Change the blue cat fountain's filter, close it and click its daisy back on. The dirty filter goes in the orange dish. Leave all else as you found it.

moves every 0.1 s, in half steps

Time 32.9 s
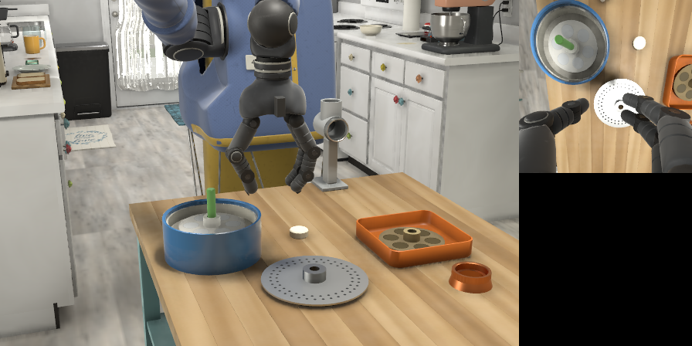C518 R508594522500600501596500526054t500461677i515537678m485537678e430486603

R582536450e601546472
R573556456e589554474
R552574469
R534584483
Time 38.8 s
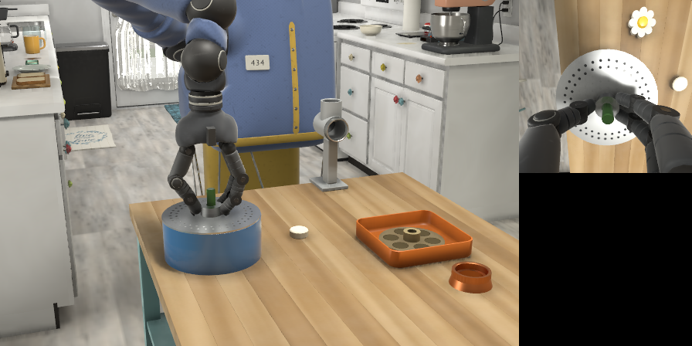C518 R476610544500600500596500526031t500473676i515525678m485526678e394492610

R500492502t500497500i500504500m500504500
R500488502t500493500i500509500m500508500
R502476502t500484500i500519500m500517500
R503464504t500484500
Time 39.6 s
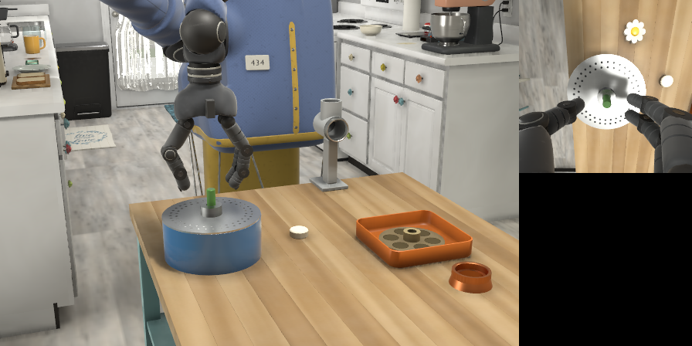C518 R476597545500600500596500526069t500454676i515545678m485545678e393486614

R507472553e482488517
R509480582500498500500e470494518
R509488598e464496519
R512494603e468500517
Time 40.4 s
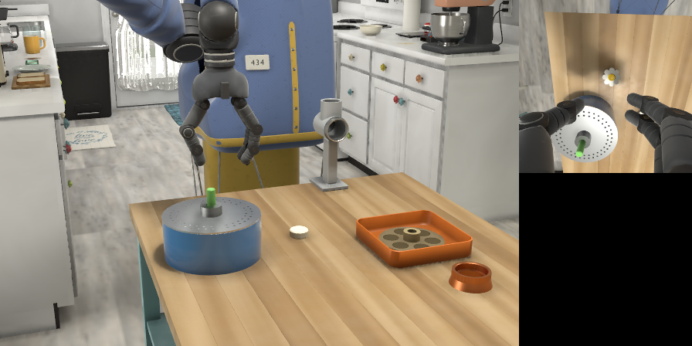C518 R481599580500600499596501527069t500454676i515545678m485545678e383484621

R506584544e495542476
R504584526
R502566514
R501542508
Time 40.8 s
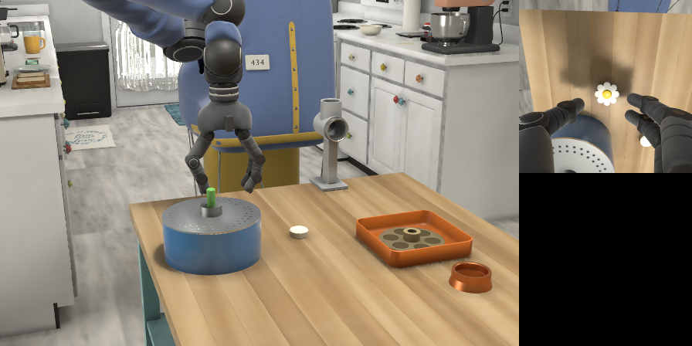C518 R481616586500600500596500527069t500454676i515545678m485545678e384493615

R501518504
hold
hold
hold
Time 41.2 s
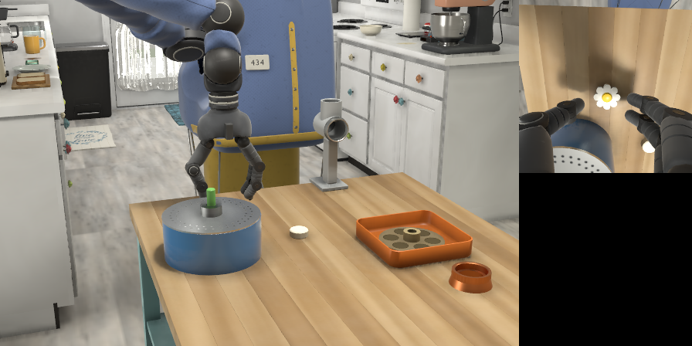C518 R481619586500600500596500527069t500454676i515545678m485545678e383494615

R501508504t500504500i500496500m500496500
R501522504t500505500i500495500m500495500
R503536504t500505500i500495500m500495500e504520487
R502542502t500505500i500495500m500495500e506520487
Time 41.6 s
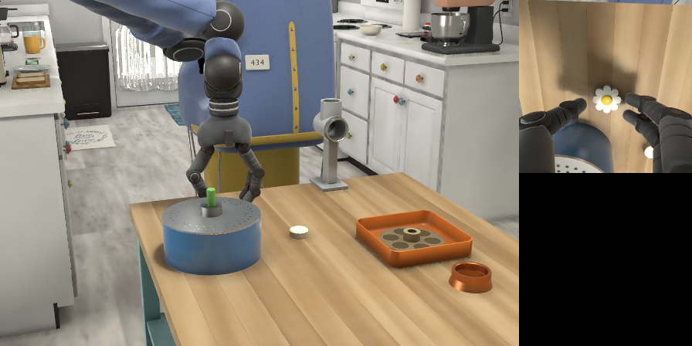C518 R482624586500600500596500527060t500458676i515541678m485541678e384497613

R501538504t500505500i500495500m500495500
R501522504t500505500i500495500m500495500
R501508504t500505500i500494500m500495500
Rt500505500i500494500m500495500
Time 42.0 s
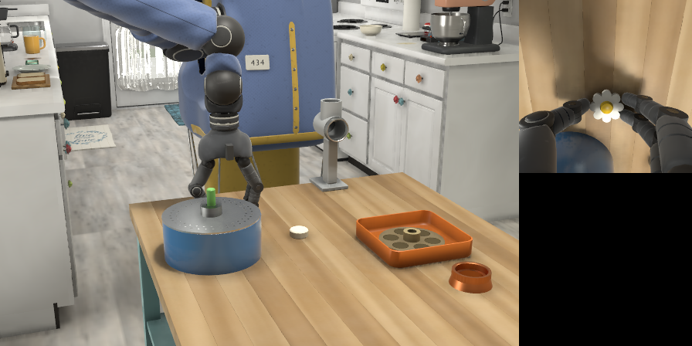C518 R481630586500600500596500527049t500464676i515535678m485535678e385499611

R502498502t500500501i500499500m500495500
Rt500506499i500495499m500496499
Rt500518494i500486496m500488496
Rt500530489i500478493m500480493
R500494502t500531488i500476492m500477493
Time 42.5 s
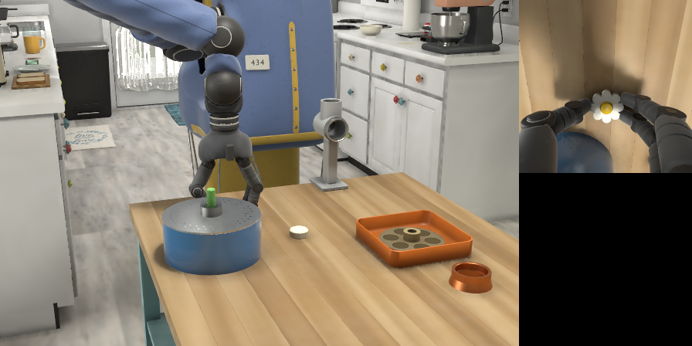C518 R481630586500600500596500527044t500466676i515533678m485533677e385500611

R500478502i500475492m500476493
R502458502t500530489
R502430500
R501404494e488456528
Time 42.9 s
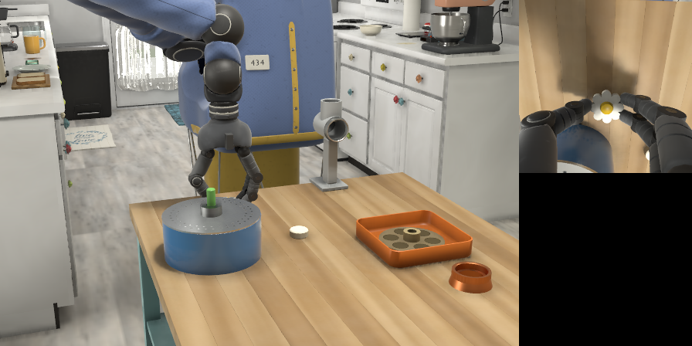C518 R481622586500600499596500527043t500467676i515533678m485533677e383496614

R500392482e492448531
R499392466e498454527
R496410444e506466517
R495426422e517474508
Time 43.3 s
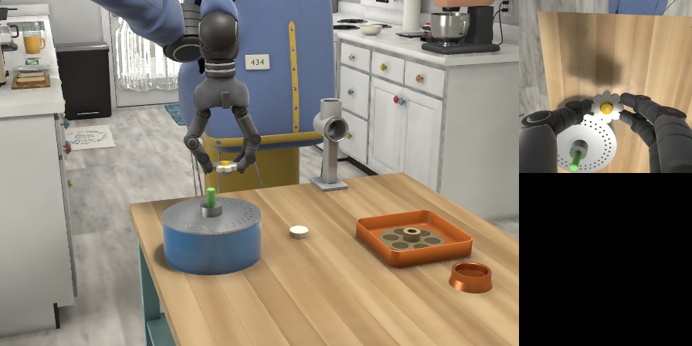C518 R480600578501600499596500527043t500467676i515533678m485533677e383486620

R493456404e527488492
R491478394e534498481
R491492394e539504476
R493496402e539508476
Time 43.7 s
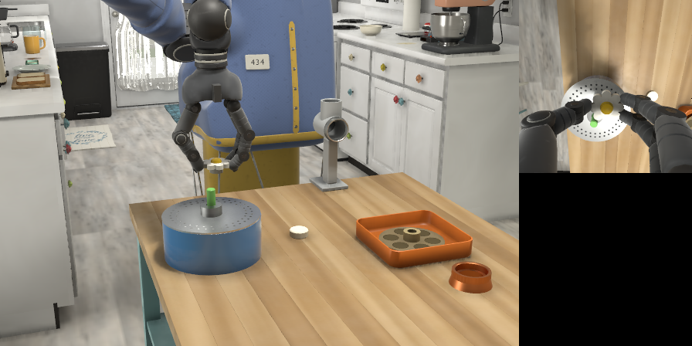C518 R478594556500600501596499527043t500467676i515533678m485533677e390484617

R496496426e532508481
R497498452e524506485
R497498478
hold
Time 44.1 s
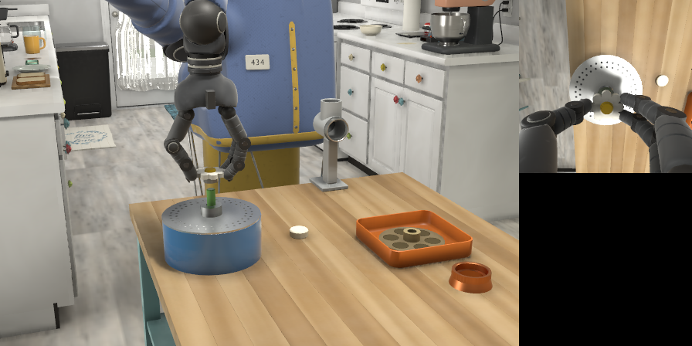C518 R476594544500600501596500527043t500467676i515533678m485533677e395484614

hold
R502496502
R502498502
R503508504
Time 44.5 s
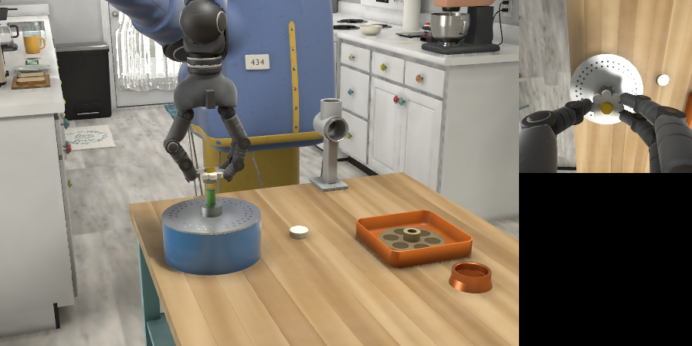C518 R476594543500600500596500527043t500467676i515533678m485533677e395484614

R503518504
R503522504500502500500
R501522504
R501520504
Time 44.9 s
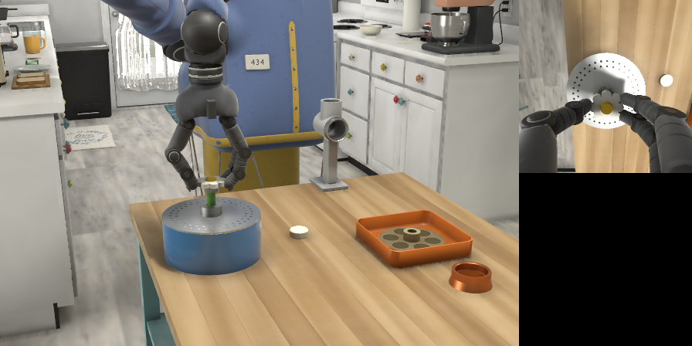C518 R477598544500600500596500526043t500467676i515533678m485533677e394487613

R500516502
R500514502
R501520504
hold
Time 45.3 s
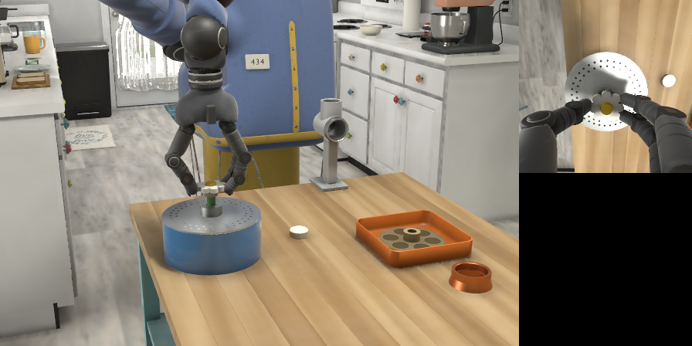C518 R477601544500600499596500526043t500467676i515532677m485532677e394488612

hold
R501506504
R501498504
R501496504
R501494504e504496501
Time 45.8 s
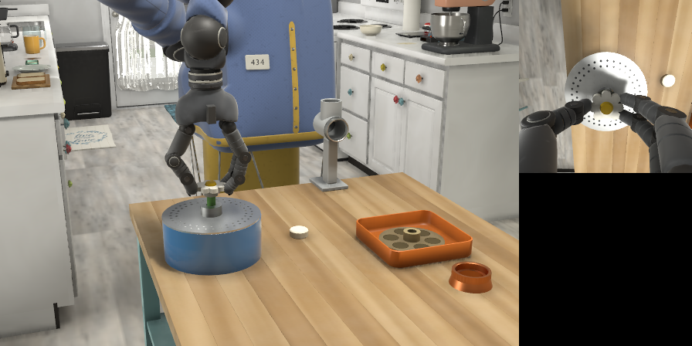C518 R477601543500600500596500526043t500467676i515532677m485532677e394488612

hold
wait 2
Rt500516496i500487497m500488497
R501496504t500499500i500499500m500499500
Rt500499500i500501500m500501500
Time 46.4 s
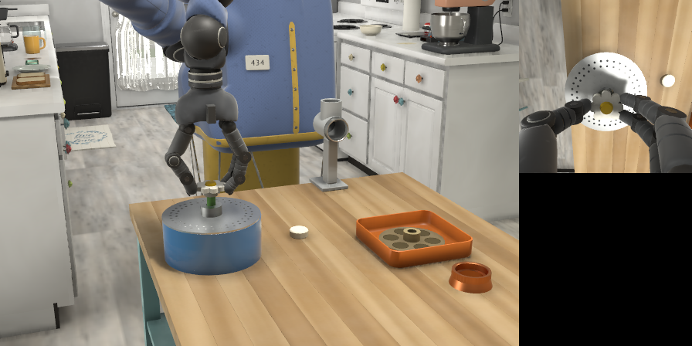C518 R477600544500600500596500526046t500465676i515534678m485534678e394487613

Rt500498500i500502500m500502500
R500496502t500497500i500503500m500503500
R502490502t500492500i500508500m500508500
R503476504t500484500i500517500m500518500
R503462504t500480500i500521500m500521500
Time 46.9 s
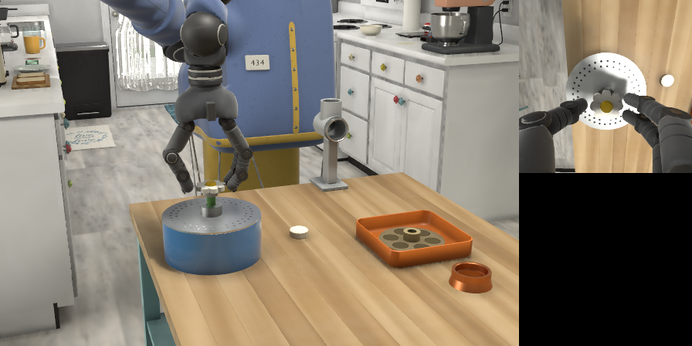C518 R477598544500600500596500526065t500456676i515543678m485543678e394486613

R501438504i500515500
R501416504t500492500m500507500e510464517
R502404502e515456520
R503408504e522448525
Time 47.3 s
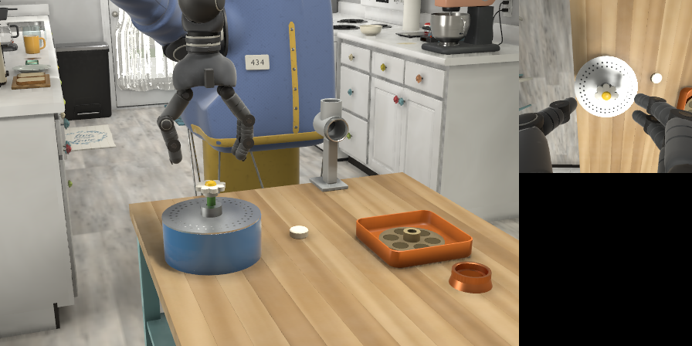C518 R476583544500600499596500526094t500441676i515557678m485558678e395479618

R503428504e526446527
R502450502e521462519
R502476502
R500492502
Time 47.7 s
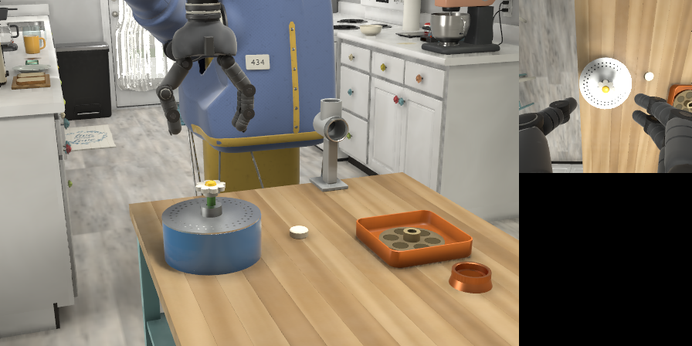C518 R477572544500600500596500526094t500441676i515557678m485558678e399470622

R500498502
hold
hold
hold
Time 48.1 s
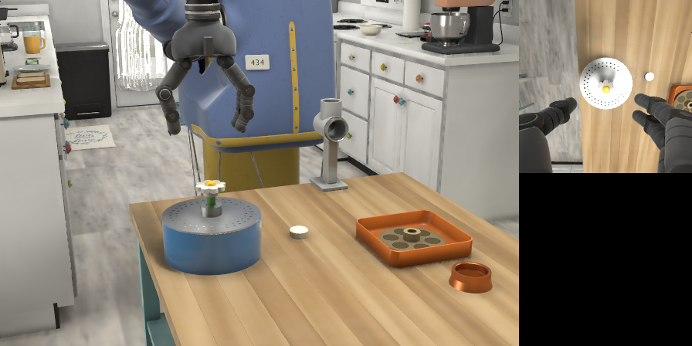C518 R477572544500600500596500526094t500441676i515557678m485558678e399470622

hold
hold
hold
hold
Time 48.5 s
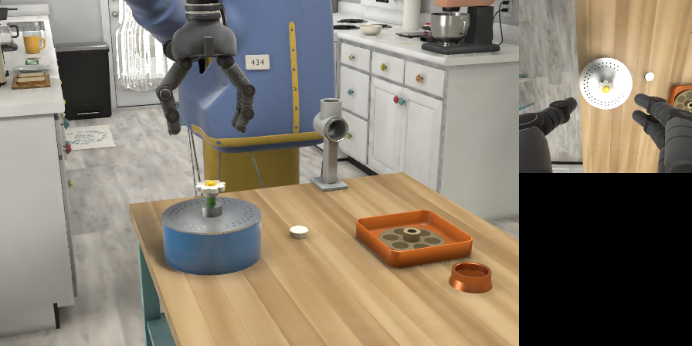C518 R477572544500600500596500526094t500441676i515557678m485558678e399470622

hold
hold
hold
hold
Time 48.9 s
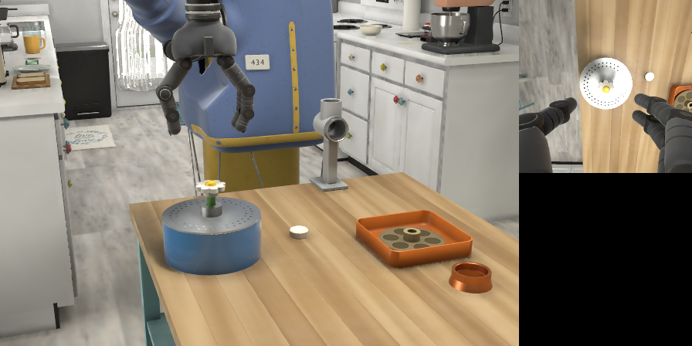C518 R477572544500600500596500526094t500441676i515557678m485558678e399470622

done
